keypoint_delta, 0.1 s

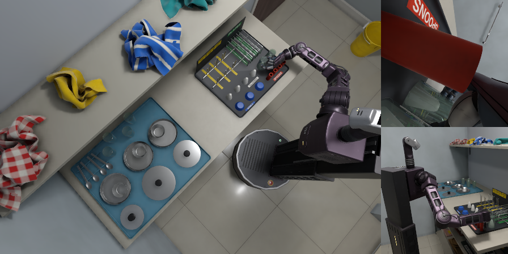R 446 1225 666, -85 42 31, -34 0 -94, 41, tips 11 12 104, 19 66 106, 5 66 105, -9 36 47, -18 35 43. Base. Camera 1290, 0 98 21, 100 0 0

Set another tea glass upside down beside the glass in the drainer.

R499502501499502496502502505t499499500i500501500m500501500r500500500l500500500 B500500500
